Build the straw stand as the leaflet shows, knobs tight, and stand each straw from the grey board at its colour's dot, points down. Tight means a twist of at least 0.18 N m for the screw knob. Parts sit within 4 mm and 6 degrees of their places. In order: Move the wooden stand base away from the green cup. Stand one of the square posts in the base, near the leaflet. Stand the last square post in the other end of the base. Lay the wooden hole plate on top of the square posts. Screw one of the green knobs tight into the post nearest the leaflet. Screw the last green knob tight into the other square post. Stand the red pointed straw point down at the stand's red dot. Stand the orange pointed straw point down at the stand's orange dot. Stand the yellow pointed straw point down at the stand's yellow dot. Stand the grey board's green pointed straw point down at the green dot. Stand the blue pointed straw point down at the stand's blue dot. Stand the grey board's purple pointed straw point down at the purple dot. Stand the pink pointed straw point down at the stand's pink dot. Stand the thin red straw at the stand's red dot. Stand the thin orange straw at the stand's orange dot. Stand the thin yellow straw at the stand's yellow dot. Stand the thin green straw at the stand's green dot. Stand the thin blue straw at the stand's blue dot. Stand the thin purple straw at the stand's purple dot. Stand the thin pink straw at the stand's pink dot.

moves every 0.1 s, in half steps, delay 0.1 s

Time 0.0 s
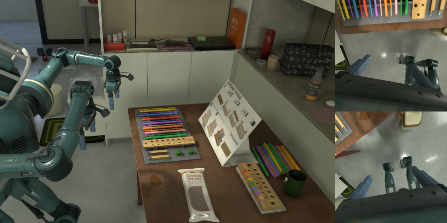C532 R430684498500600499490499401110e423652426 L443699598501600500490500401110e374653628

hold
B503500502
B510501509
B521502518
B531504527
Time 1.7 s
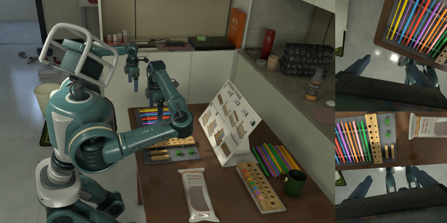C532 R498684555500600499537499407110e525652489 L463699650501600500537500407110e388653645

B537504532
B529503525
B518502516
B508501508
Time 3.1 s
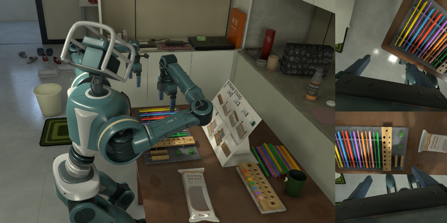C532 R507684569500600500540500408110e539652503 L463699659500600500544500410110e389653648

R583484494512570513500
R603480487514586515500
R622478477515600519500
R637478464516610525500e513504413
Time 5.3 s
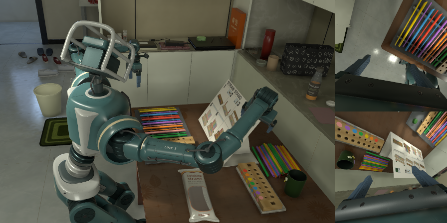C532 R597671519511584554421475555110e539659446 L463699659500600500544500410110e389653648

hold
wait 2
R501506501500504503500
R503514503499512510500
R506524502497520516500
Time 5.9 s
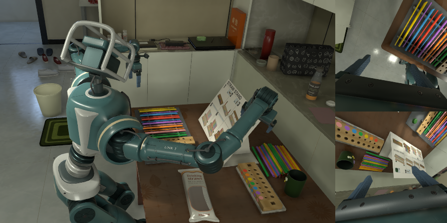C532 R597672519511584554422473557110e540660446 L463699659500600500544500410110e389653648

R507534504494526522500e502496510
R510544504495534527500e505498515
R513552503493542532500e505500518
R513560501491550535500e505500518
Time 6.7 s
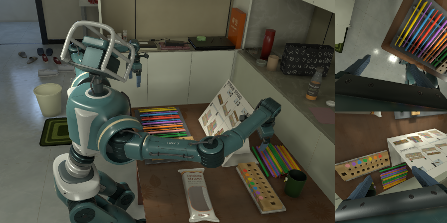C532 R602693520502592539485462591110e542659454 L463699659500600500544500410110e389653648

R514564481482574529500e509498529
R514560478480574525500e507496531
R517556475479576521500e504502528
R517550472480574517500e504504525
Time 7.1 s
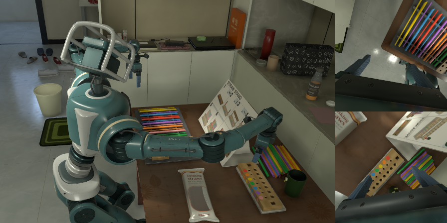C532 R605707516498597525544478587110e544659460 L463699659500600500544500410110e389653648

R517546469481570512500e504500525
R515536471481564507500e503500521
R514526472483556504500e502500518
R513524474485550502500e499502516
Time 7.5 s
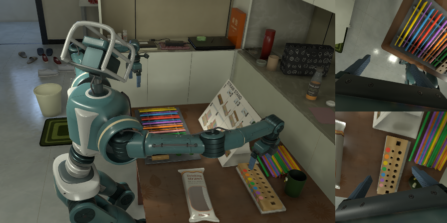C532 R609717510498599511584495554110e545660465 L463699659500600500544500410110e389653648

R510516480489542501500e504498517
R507512483490532499500
R506506487493522499500
R504504493497512500500
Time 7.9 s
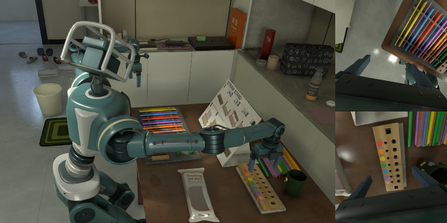C532 R612721504500600501597500523110e545660469 L463699659500600500544500410110e389653648

hold
hold
hold
R500516500500500500492
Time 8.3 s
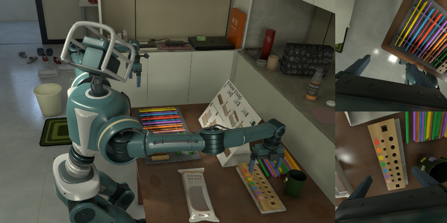C532 R612722504500600500598500519110e545660469 L463699659500600500544500410110e389653648

R500530500
R500530500
R500522500
hold
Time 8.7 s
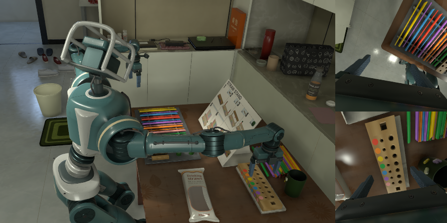C532 R612727504500600500598500519102e546662469 L463699659500600500544500410110e389653648

hold
R500500500
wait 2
R499524501499500499500
R497546503
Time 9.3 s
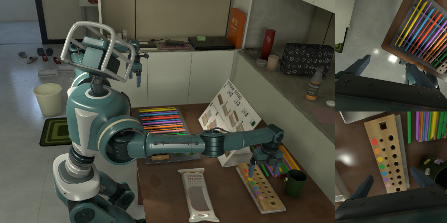C532 R612728504500600500598500519102e546663469 L463699659500600500544500410110e389653648

R497556503
R500552503
R501546501
R500538500
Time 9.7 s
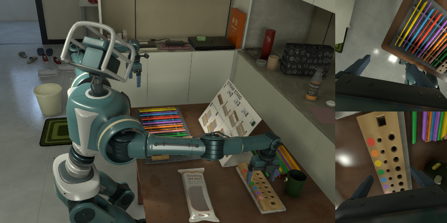C532 R612740504500600500598500519102e546670471 L463699659500600500544500410110e389653648

R499532501
R500528500
R500516500
R500506500
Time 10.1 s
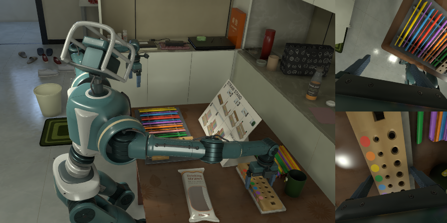C532 R612746504500600500598500519102e546673472 L463699659500600500544500410110e389653648

hold
hold
R500502500499500501460
R500502500499500501460
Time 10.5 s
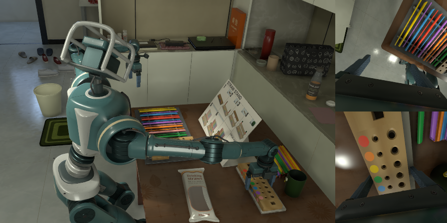C532 R612747504501600500598499519102e546673472 L463699659501600500544500410110e389653648

R499502499500500500460
R500502500500500500460
R501502499500500500460
R500502500500500500490
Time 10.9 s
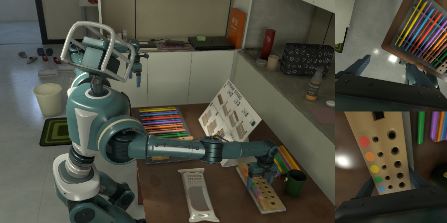C532 R611747505500600500598500519085e546673472 L463699659500600500544500410110e389653648

R500500500500500500490
R499486499500500500490
R493468496
R473456492
R451454489
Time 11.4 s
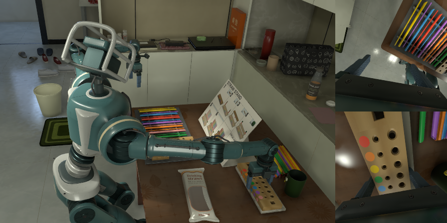C532 R610744504500600499598501519085e546671470 L463699659500600500544500410110e389653648

R424462478
R406476473e472456402
R406486473e468468415
R415492478e469482430
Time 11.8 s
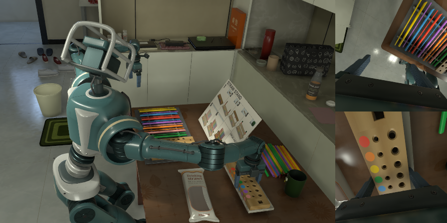C532 R593740498500600499598500519085e542662451 L463699659500600500544500410110e389653648

R437500484503498500500
R455510490
R478512494501500501500e493516483
R491510498e500520494
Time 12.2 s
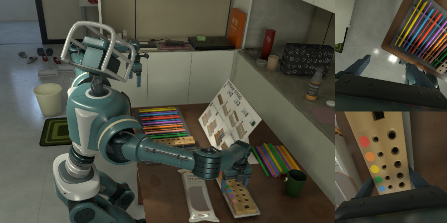C532 R580743494500600500598500520085e537660439 L463699659500600500544500410110e389653648

R500502500
hold
hold
R499492501
hold
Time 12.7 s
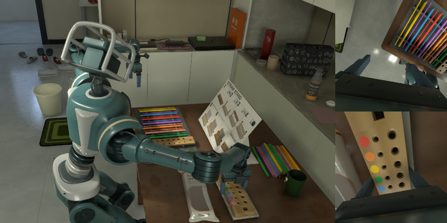C532 R580745494500600500598500519085e536663438 L463699659500600500544500410110e389653648

hold
hold
R499492501
R499496501
R500500500
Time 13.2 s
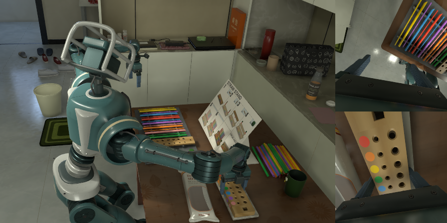C532 R580745494500600500598500519085e536663438 L463699659500600500544500410110e389653648

R500500500
R500500500
R499502501
R500492500500500500500
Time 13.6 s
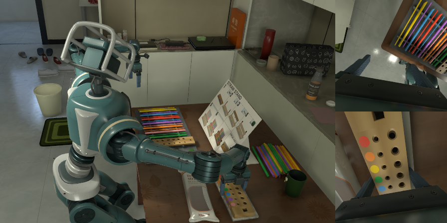C532 R580747494500600499598500519085e537664439 L463699659500600500544500410110e389653648

R499492499
hold
hold
hold
hold
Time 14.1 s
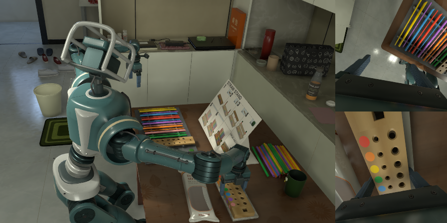C532 R580747494500600499598500519085e537664439 L463699659500600500544500410110e389653648

R499492501500500500514
R497498500500500500513
R497500500
hold
hold
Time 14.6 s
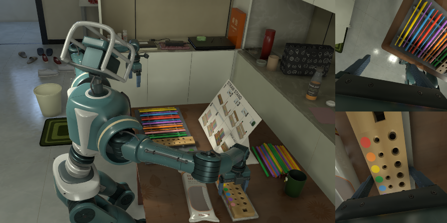C532 R580746494500600500598500519098e537664439 L463699659501600500545500410110e389653648

hold
R499498499
R499484499
R500466500
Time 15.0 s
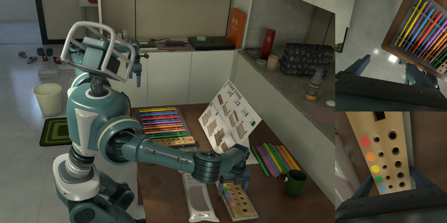C532 R580745494500600499598500519098e536664438 L463699659500600500544500410110e389653648

R500448500
R500438500501500501500
R500440500
R500450500
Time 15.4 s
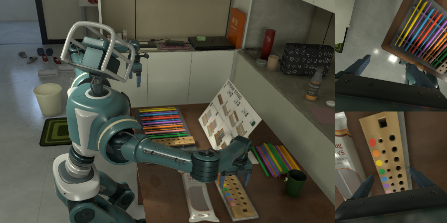C532 R580734494500600500598500519098e535661436 L463699659500600500544500410110e389653648

R500462500
R500474500
R500486500
hold
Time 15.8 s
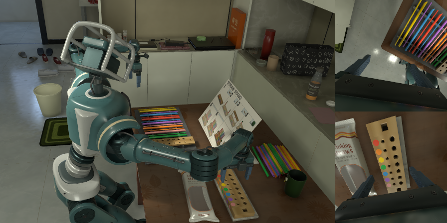C532 R580727494500600500598500519098e534658435 L463699659500600500544500410110e389653648

hold
hold
hold
R501500501
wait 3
B496500503
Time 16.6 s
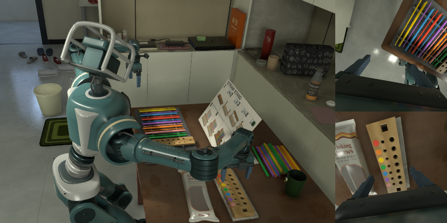C532 R580727494500600500598500519098e534658436 L463699659500600500544500410110e389653648

B486500513
B471499527
B457498539
B447497547
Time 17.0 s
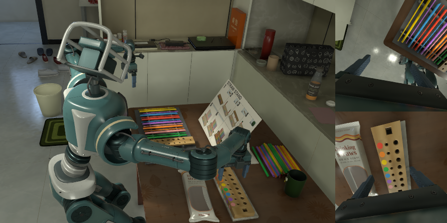C532 R574727499499600500597501525098e530658438 L448699657500600500549500413110e370653639

B444497551
B445497550
B451497545
B461498535
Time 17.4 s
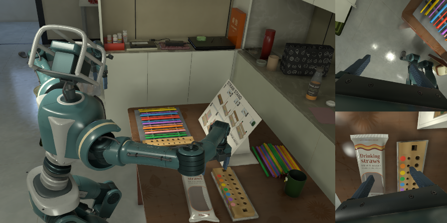C532 R555727508500600500592500539098e521658441 L406699645501600500562500422110e333653616

B475499523
B491499509
hold
hold
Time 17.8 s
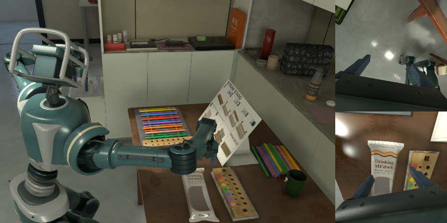C532 R547726510500600500590500544098e518658442 L391699639501600501566500425110e323653609

hold
hold
hold
hold
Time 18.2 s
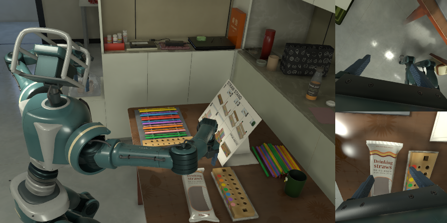C532 R548727510500600500590500544098e519658442 L392699639500600500566500425110e324653609

R482500514497490495460
R464498532495480488460
R443496551490468481460
R429496565486456474460
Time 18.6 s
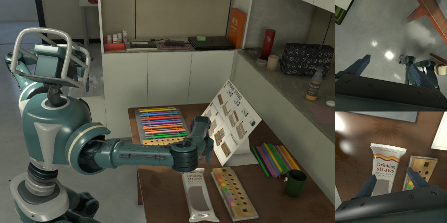C532 R542726515506600497585496553080e519657444 L392699639500600500566500425110e323653609

R421496574484448467460
R419496576482444466460e501466598
R419494576482442466467e492462611
R419492576482440466500e483470619
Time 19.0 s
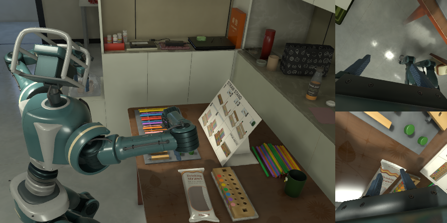C532 R525726531533594493554487583044e520652461 L392699639500600500566500425110e323653609

R421492577482440466500e473474621
R420494578482440466500e462478624
R424494574484444467500e453484616
R430496566487450470500e449492602
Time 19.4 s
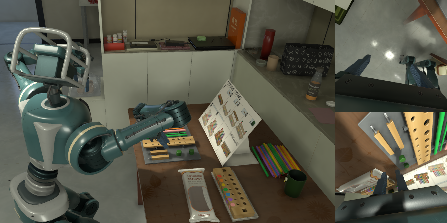C532 R505724549561579504504493600024e512645494 L392699639500600500566500425110e323653609

R445508553490460475500e455500581
R461522538492472482500
R480526520495486490500
R493524507499494499500
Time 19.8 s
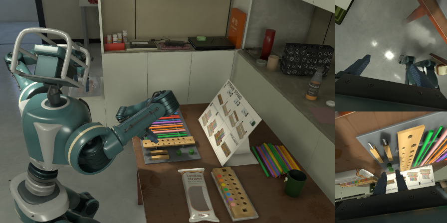C532 R496727557570571513482500598024e505645506 L392699639500600500566500425110e323653609

hold
R501504499
R500500500
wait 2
R503522500
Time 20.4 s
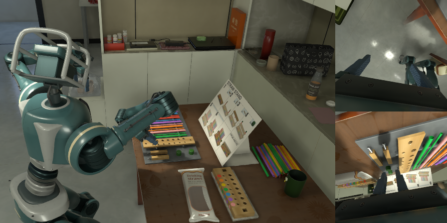C532 R496729558569571514480500598024e504647508 L392699639500600500566500425110e323653609

R504542498501502499500
R504550498
R504550498499502499500e502544513
R501544499e510552504
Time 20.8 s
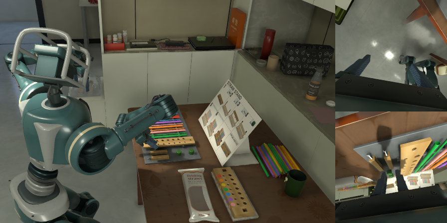C532 R497736558570570514481500598024e504653510 L392699639500600500566500425110e323653609

R501534499
R500524500
R499518501
R500512500
